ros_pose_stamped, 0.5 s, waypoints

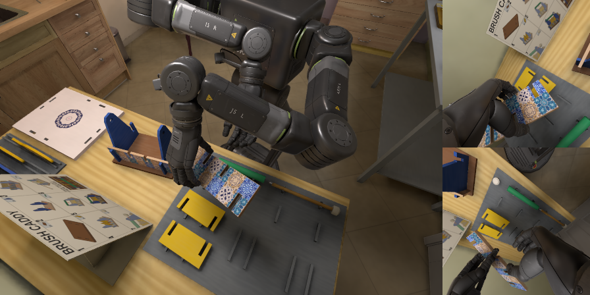R 386 179 301, 93 24 -27, -31 16 -94, 37, tips 15 21 124, 21 73 125, 4 72 125, -12 73 121, -28 75 109. L 483 159 267, -32 26 -91, -95 -4 32, 69, tips 15 -4 125, 21 -87 125, 4 -88 125, -13 -88 122, -27 -83 109. Base. Camera 637 382 720, -42 -39 -82, -67 74 -1
right_pose: {position: {x: 0.3865, y: 0.1788, z: 0.3013}, orientation: {x: -0.569, y: 0.557, z: -0.312, w: 0.519}}
right_gripper: {position: 0.0366}
right_thumb: {thumb_x: 0.0150, thumb_y: 0.0208, thumb_z: 0.1241}
right_index: {index_x: 0.0214, index_y: 0.0726, index_z: 0.1249}
right_middle: {middle_x: 0.0041, middle_y: 0.0721, middle_z: 0.1253}
right_ring: {ring_x: -0.0121, ring_y: 0.0728, ring_z: 0.1213}
right_little: {little_x: -0.0280, little_y: 0.0751, little_z: 0.1092}
left_pose: {position: {x: 0.4831, y: 0.1589, z: 0.2673}, orientation: {x: 0.690, y: -0.692, z: -0.210, w: 0.023}}
left_gripper: {position: 0.0685}
left_thumb: {thumb_x: 0.0152, thumb_y: -0.0040, thumb_z: 0.1248}
left_index: {index_x: 0.0211, index_y: -0.0872, index_z: 0.1252}
left_middle: {middle_x: 0.0039, middle_y: -0.0879, middle_z: 0.1251}
left_ring: {ring_x: -0.0125, ring_y: -0.0883, ring_z: 0.1218}
left_little: {little_x: -0.0273, little_y: -0.0833, little_z: 0.1095}
base: {forward: 0.0000, left: 0.0000, turn_left: 0.000}

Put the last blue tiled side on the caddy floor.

right_pose: {position: {x: 0.4205, y: 0.1875, z: 0.2920}, orientation: {x: -0.568, y: 0.557, z: -0.311, w: 0.521}}
right_gripper: {position: 0.0362}
right_thumb: {thumb_x: 0.0151, thumb_y: 0.0211, thumb_z: 0.1240}
right_index: {index_x: 0.0214, index_y: 0.0718, index_z: 0.1252}
right_middle: {middle_x: 0.0041, middle_y: 0.0721, middle_z: 0.1250}
right_little: {little_x: -0.0280, little_y: 0.0746, little_z: 0.1091}
left_pose: {position: {x: 0.4831, y: 0.1588, z: 0.2683}, orientation: {x: 0.690, y: -0.692, z: -0.211, w: 0.022}}
left_gripper: {position: 0.0536}
left_thumb: {thumb_x: 0.0168, thumb_y: -0.0510, thumb_z: 0.1148}
left_index: {index_x: 0.0201, index_y: -0.0592, index_z: 0.1212}
left_middle: {middle_x: 0.0038, middle_y: -0.0739, middle_z: 0.1231}
left_ring: {ring_x: -0.0126, ring_y: -0.0829, ring_z: 0.1217}
left_little: {little_x: -0.0272, little_y: -0.0833, little_z: 0.1095}
base: {forward: 0.0001, left: 0.0000, turn_left: 0.000}
